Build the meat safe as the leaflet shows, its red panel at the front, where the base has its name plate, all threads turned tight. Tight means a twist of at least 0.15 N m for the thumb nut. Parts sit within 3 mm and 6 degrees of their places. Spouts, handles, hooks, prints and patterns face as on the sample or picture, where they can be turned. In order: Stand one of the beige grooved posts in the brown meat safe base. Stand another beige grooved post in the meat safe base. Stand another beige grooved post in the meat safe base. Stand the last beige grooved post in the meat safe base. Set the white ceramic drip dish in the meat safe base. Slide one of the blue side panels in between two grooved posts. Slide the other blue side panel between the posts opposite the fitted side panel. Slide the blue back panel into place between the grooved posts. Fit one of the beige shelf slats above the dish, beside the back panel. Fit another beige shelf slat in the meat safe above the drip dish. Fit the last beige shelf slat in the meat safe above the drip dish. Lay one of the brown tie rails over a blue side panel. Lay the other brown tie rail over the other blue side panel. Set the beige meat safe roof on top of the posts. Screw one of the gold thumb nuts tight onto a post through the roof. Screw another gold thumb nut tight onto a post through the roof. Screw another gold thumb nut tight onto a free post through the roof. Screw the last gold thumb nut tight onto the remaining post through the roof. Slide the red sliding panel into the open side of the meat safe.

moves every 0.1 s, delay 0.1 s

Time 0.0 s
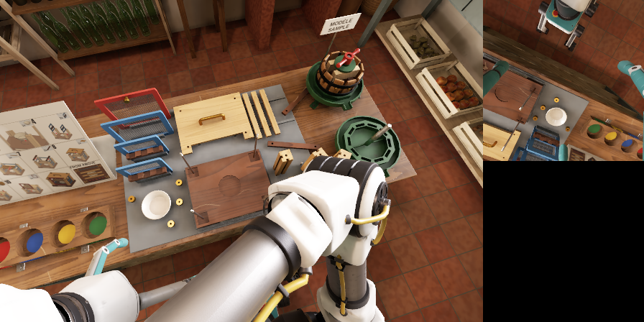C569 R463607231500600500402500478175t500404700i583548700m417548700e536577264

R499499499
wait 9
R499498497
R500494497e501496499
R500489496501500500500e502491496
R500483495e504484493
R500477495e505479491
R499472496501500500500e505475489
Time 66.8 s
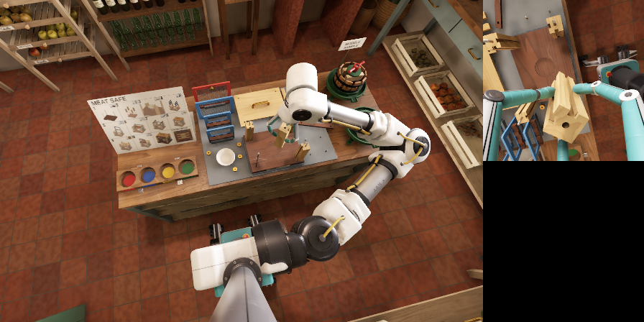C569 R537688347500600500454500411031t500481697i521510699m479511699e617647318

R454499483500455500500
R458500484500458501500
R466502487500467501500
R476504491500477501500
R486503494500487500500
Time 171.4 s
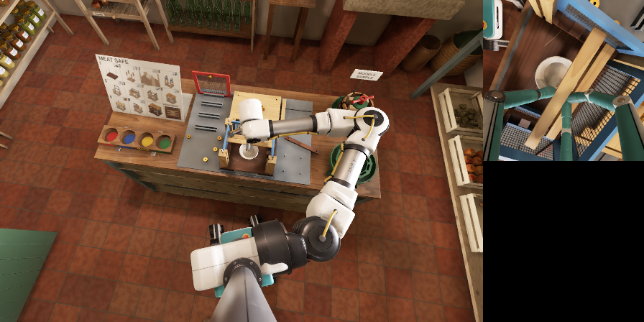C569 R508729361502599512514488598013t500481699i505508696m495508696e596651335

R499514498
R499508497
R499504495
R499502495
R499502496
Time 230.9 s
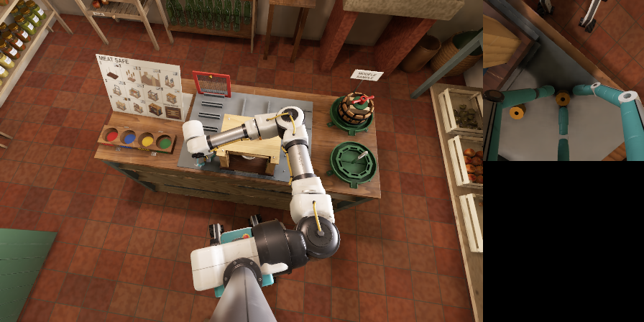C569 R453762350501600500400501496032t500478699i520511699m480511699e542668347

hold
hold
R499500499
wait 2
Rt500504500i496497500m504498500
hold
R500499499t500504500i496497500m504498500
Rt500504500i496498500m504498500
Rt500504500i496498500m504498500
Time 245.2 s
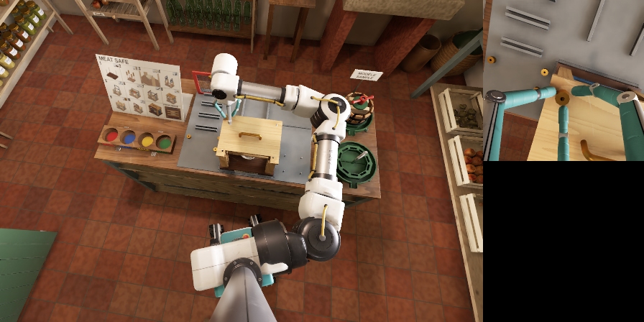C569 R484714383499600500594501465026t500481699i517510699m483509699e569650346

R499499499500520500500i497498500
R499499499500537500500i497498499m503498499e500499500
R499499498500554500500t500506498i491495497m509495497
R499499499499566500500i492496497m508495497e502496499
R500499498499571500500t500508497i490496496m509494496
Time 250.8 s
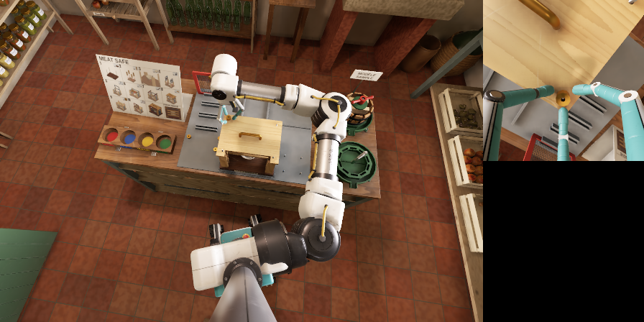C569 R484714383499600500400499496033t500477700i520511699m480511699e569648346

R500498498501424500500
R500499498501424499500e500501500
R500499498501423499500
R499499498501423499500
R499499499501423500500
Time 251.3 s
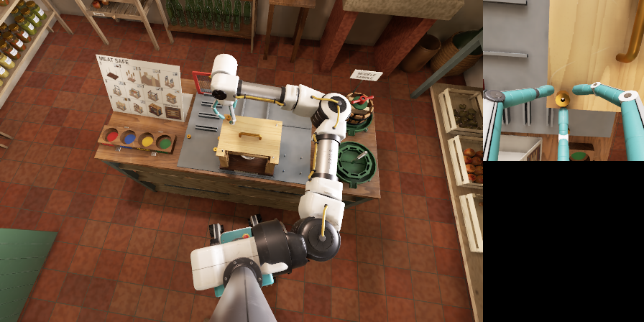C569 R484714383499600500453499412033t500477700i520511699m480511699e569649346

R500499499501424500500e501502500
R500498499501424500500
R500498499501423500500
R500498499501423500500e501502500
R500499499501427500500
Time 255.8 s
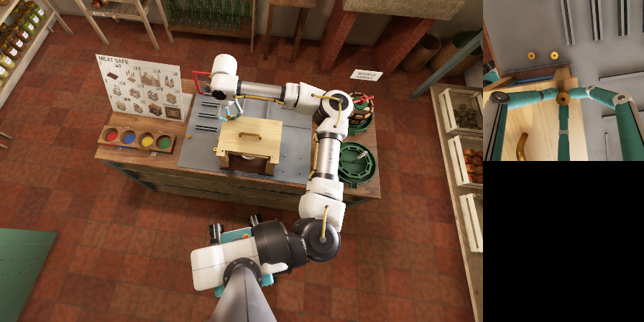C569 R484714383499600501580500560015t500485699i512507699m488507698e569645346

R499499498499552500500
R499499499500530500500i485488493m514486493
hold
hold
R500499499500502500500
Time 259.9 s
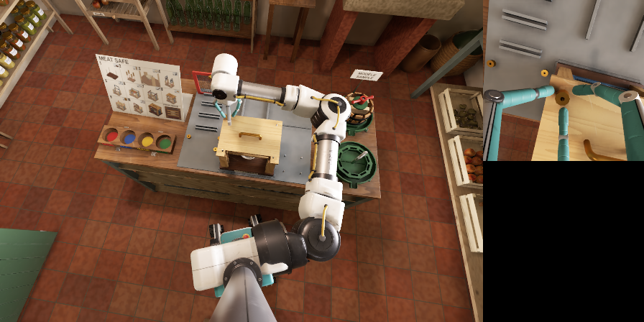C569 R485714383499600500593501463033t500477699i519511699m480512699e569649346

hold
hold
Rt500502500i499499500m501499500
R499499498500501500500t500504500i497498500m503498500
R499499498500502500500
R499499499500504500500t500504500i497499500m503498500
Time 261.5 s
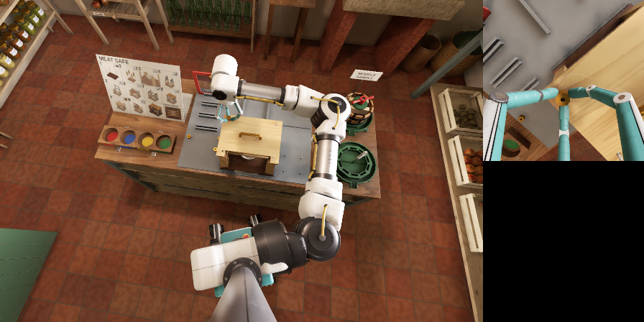C569 R484715383499600500510500400016t500485698i512507698m488508698e569649346

R499498499499575500500
R499498499499575500500
R499498499499575500500
R499498499499575500500e500498500
R499498499499575500500
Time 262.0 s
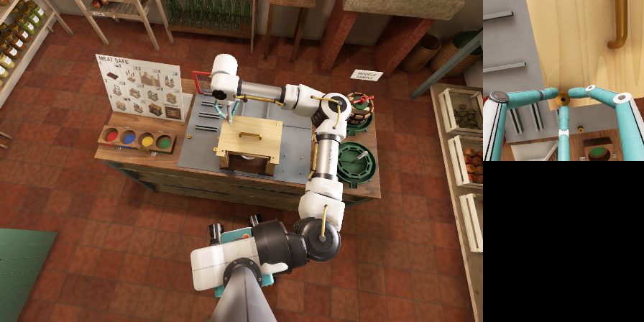C569 R484714383498600500421499439016t500485698i512507698m488508698e569648346

R499498499499574500500
R499498499499574500500e499496500
R500498499499575500500
R500498499499575500500
R500499499499575500500
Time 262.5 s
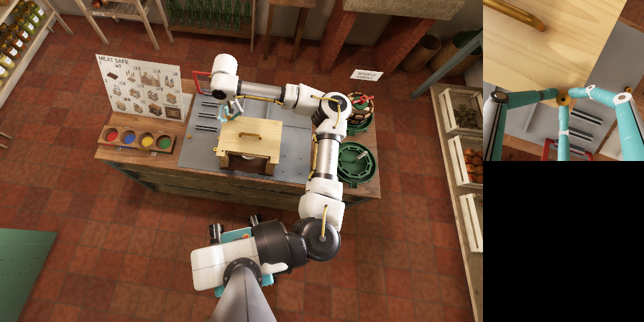C569 R484715383499600500406499535016t500485698i512507698m488508698e569647346

R500499499499575500500e500496500
R500498499500575500500
R500498498500575500500m509491496
R500499498500575500500
R500499498499575500500e500499500
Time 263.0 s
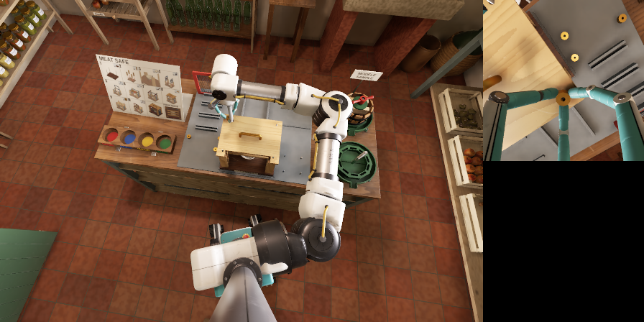C569 R484715383499600500481499598016t500485698i512507698m488508698e569646346

R500499498499575500500
R499498498499574500500e502496499
R500498498499574500500
R500498498500575500500
R499498498500571500500e502497499
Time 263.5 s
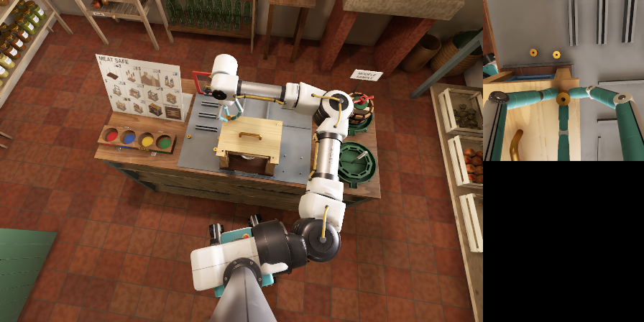C569 R484715383499600500573501568016t500485698i512507698m488507698e569645345

R499499498500552500500
R499499498500531500500
hold
hold
hold
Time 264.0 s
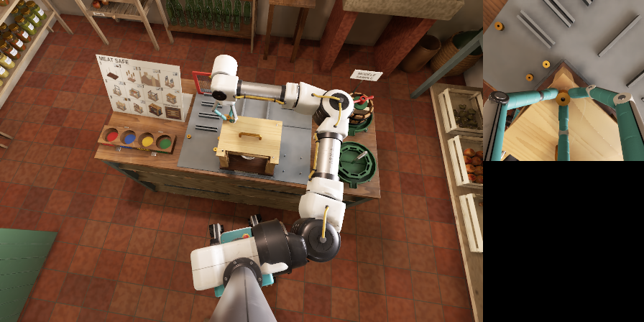C569 R484715383499600500600501510016t500485698i512507698m488507698e569644346

hold
R500498499500497500500t500508498i492495497m507493497
R500498499500491500500t500503499i497498499m502498499
R500498499500472500500t500499500i501500500m499500500
R499499499501450500500t500499500i501501500m499501500e501502500
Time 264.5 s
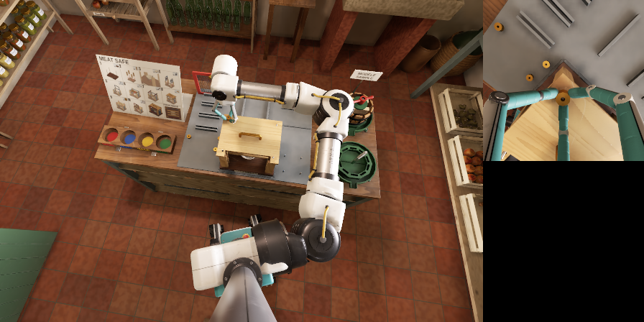C569 R484715383499600500599501511017t500484699i512507698m487507698e569644345

R499499499501433500500t500498500i502501500m499501500
R499499499501425500500t500498500i502501500m498502500
R499499499501422500500t500497500i503501500m497502500
R499499499501421500500i504502500m496502500e501504500
R499498499501420500500t500497500
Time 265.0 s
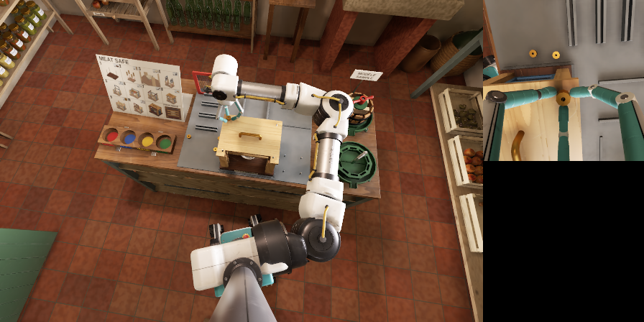C569 R484715383499600500559501581024t500481699i515509699m485509698e569646346

R498499499501420499500i503501501m497501501
R498499498501420499500m498501501e500503500
R498499498501420500500
R499499498501420500500
R499498498501420500500t500499501e501504500
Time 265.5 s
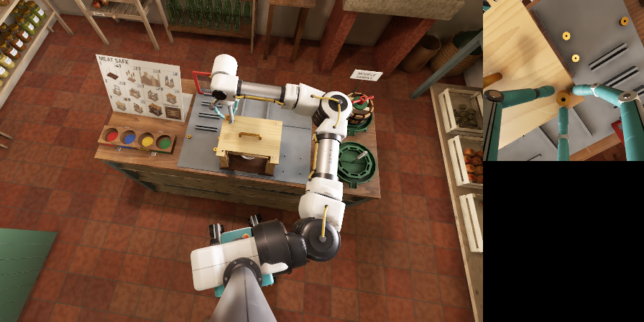C569 R484715383499600500457499590032t500478699i520511700m481511699e569647346

R499499498501420500500
R499498499501420500500e500501500
R499499498501420499500
R499499498501420499500
R499499498501420499500e500503500
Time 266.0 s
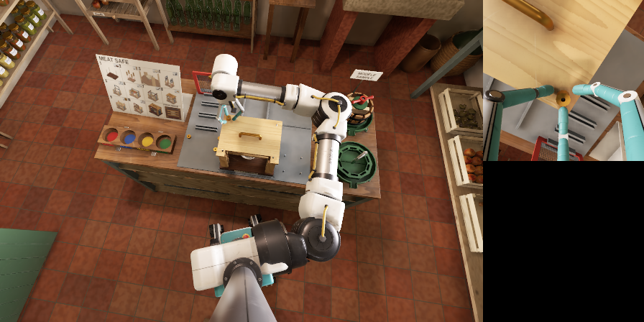C569 R484715383498600500400498504033t500477700i520511700m481511699e569648346

R499499498501420500500
R500499498501420500500
R500499498501420500500e501503500
R500499499501420500500
R499498499501420500500e500501500
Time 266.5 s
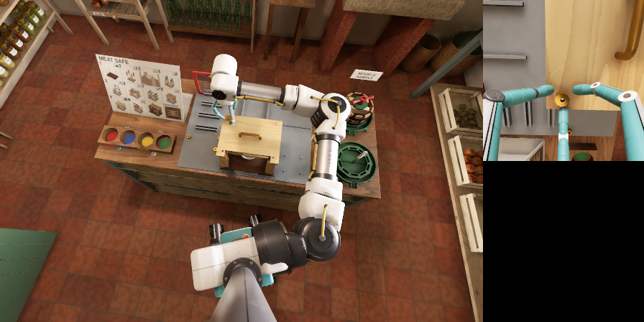C569 R484715382499600500450499413033t500477700i520511700m481511699e569649346

R499498499501420500500
R500499499501420500500
R500499499501420500500e503501499
R500499499501424500500
R500499499501444500500
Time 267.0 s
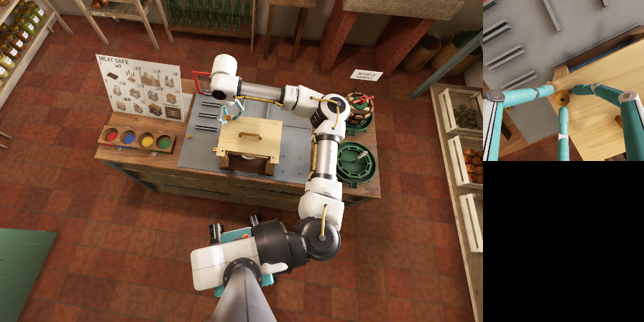C569 R484715383499600500553500415033t500477700i520511700m481511699e569650346

R499499498501467500500
hold
hold
hold
hold
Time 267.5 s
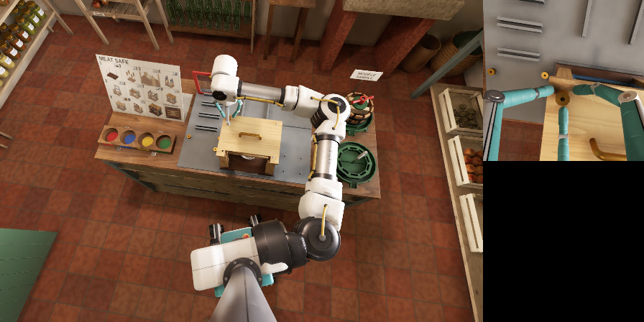C569 R484715383499600500587501451033t500477700i520511700m481511699e569650346

Rt500504500i497499500m502499500
Rt500506500i495498500m504498500
Rt500506500i495497500m504498500
Rt500506500i496497500m504498500
Ri496497500m504498500
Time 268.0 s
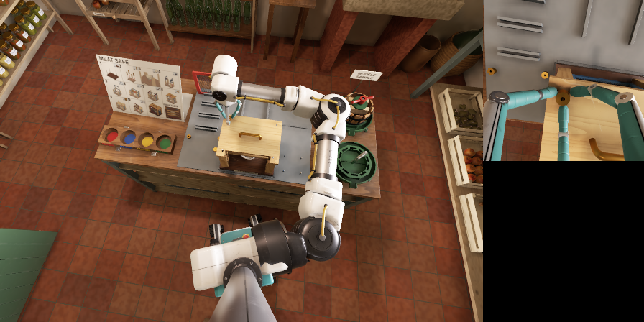C569 R484715383499600500587501451023t500482700i515509700m484509699e569650346

Rt500504499i496498499m503498499
Rt500513495i485491494m514492495
Rt500521491i475486488m523487489
R500498499500501500500i477486489m521488490
R500498498500508500500t500513496i486490494m512492495
R500497498500518500500t500518494i481486491m518488492
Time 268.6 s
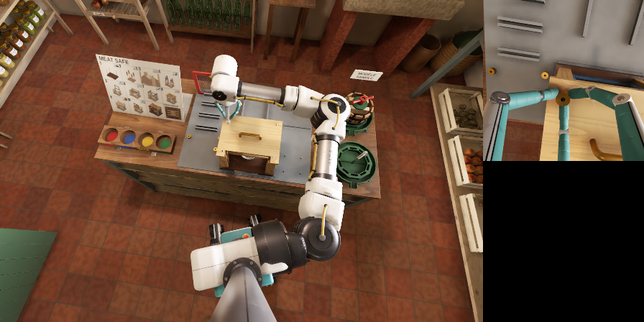C569 R484715383499600500587501451015t500486699i511508699m489507698e569650346

R499497498500537500500t500523491i474483487m524484488
R499497499499554500500t500518493i480487491m517488492e500498500
R499497499499567500500t500520493i478486490m519487491
R499497498499573500500t500517494i481487491m516488492
R499498498500575500500m517487492e500497500
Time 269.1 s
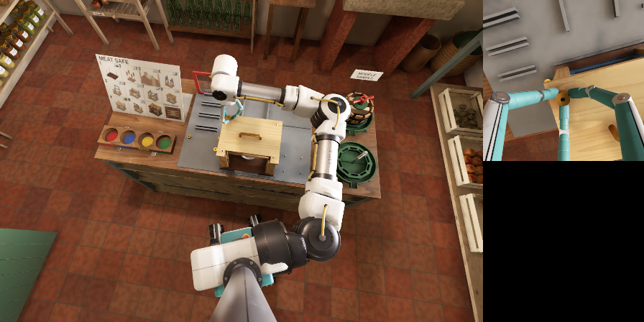C569 R484715382499600500552500415015t500485699i512507699m489507698e569650346

R499498498500576500500
R499498499499576500500
R499498499499576500500t500519493i479486490m519486491e499497500
R499498499499577500500t500518494i480487491m517487492
R499498499499577500500
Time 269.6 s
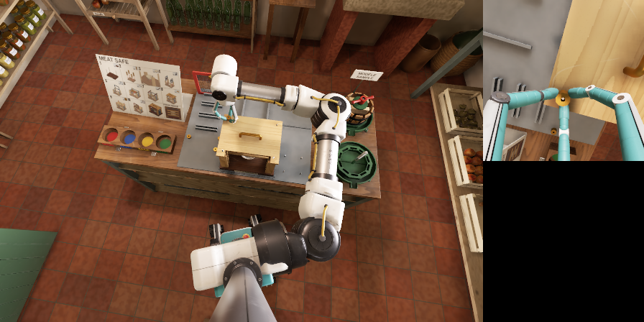C569 R484715382499600500455499411015t500485699i512507699m489507698e569649346

R499498499499577500500i481486491
R499498499499576500500e500498500
R499498499499576500500
R499498499500575500500
R500498499500565500500e500497500
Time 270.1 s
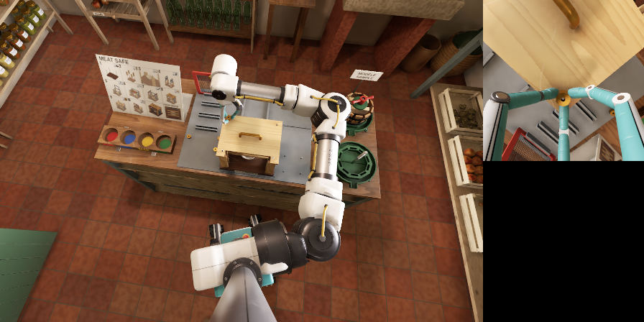C569 R484715383499600500400499494015t500485699i512507699m489507698e569648346

R500498498500554500500t500517494m516486492
R500497498500544500500
R499498498500540500500
R499498499500538500500t500518493i479486490m517485491
R499498498500538500500t500517494i480487491m515485492
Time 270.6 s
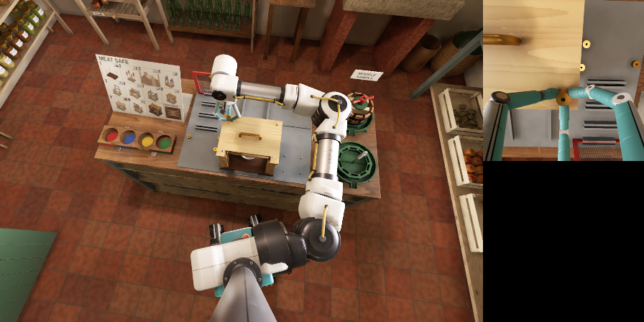C569 R484715383499600500420499559015t500485699i512507699m489508698e569647346

R499497498500537500500e502497499
R500497498500537501500t500518494i479486490m516484492
R500497498500537501500t500521492i476485488m519482489
R499498498499537500500t500523491i472483486m522480488
R499498498499538500500t500525490i469482484m525478486
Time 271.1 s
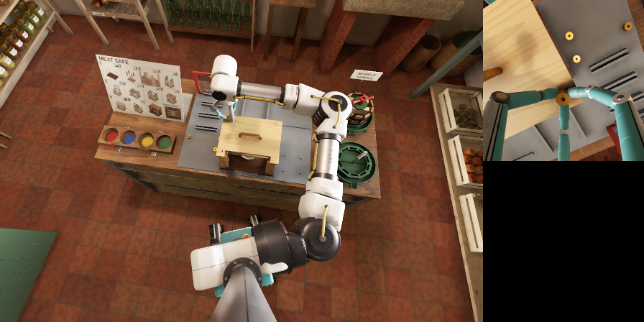C569 R484715383499600501464499593015t500485699i512506699m490508698e569647345

R499497498499538500500t500526490
R499497498500538500500t500525490m523477486e500498500
R499497498500537500500i468484484m522476486
R499497498500537500500i468485484m520476487
R498497498500536500500
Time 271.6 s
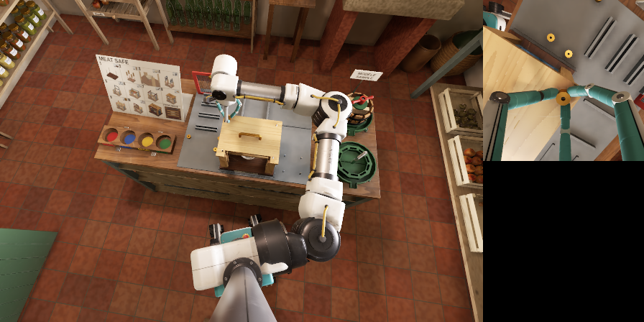C569 R484715383499600500514500599014t500485699i513505699m491508698e569647345

R498497498500530500500t500524490i467486484m519475487
R498497499500523500500e502497499
R498497499500517500500i466488484m518473487
R498497499500515500500t501526490i465487483m519472486
R498497499500514500500t501527489i463487482m520470485
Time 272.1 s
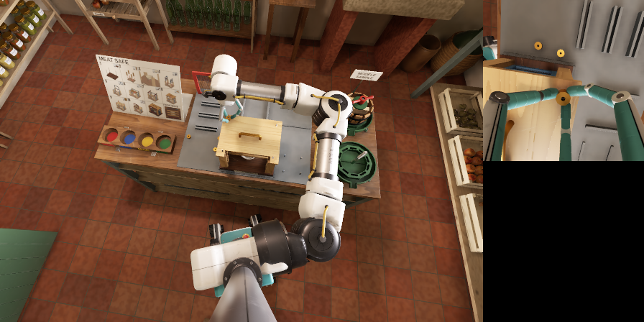C569 R484715383499600500550500587015t500485699i514504699m492509698e569646345

R498497499501513500500
R499499498500498500500t501527489m520469485
Rt501527489i462488482
hold
Rt501527489m519468484
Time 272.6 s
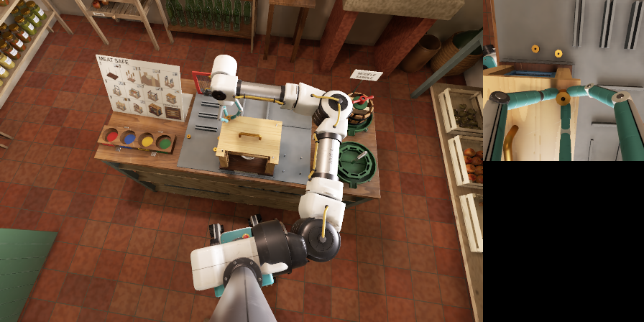C569 R484715383499600500557500582014t500485699i513504699m492509698e569646346

hold
Rt501519493i473490489m516478490
Rt500506498i492497497m504493498
Rt500499500i501500500m499500500
Rt500499500i501501500m499500500
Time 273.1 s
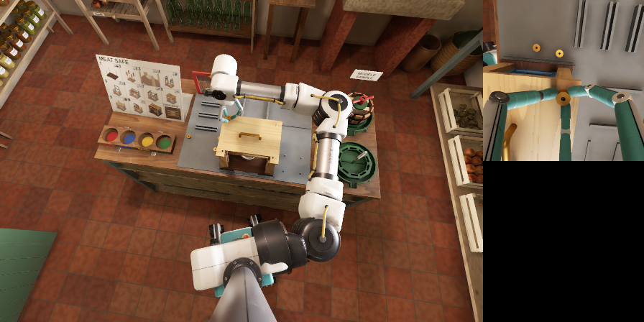C569 R484715383499600500554501584016t500485699i514505699m491509698e569646346

R499499499t500498500i500501500m498500500
Rt500498500i501501500m498500500
Rt500494500i504504500m493501500
Ri504504500m491501500
Ri503504500m493501501
Rm497500501
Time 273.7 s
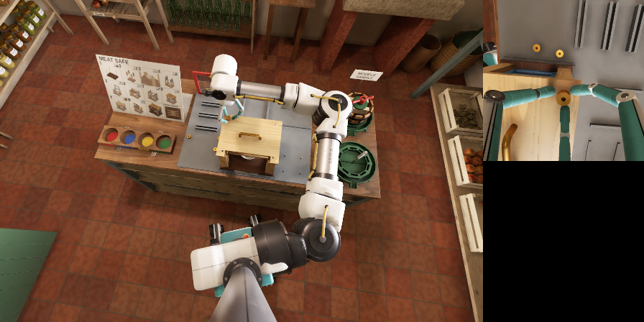C569 R484715383499600500554501584029t500478699i519509699m483511698e569646346

R499497499
R499492499
R498485499500498500500
R493475499501492500500
R485469499501482500500
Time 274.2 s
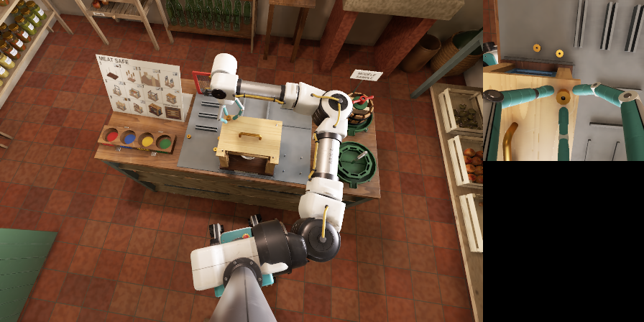C569 R484714383499600500554501584033t500477699i520511699m480511699e569645346

R473474498501467500500
R462487498500453500500e465496506
R455507499500443499500e460505506
R451524499501438499500e457514506
R449538499501436500500e456523505
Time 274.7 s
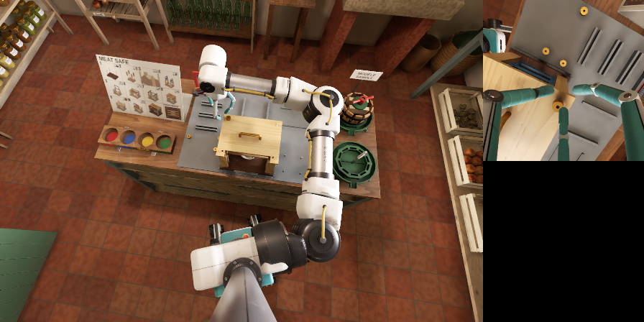C569 R474707383499600500512500599033t500477699i520511699m480511699e559642347

R449547499501435500500e455527503
R449551500501434500500e452528501
R449553499501434500500e451529498
R448554498500434500500e449530494
R448553499501434501500e447529492
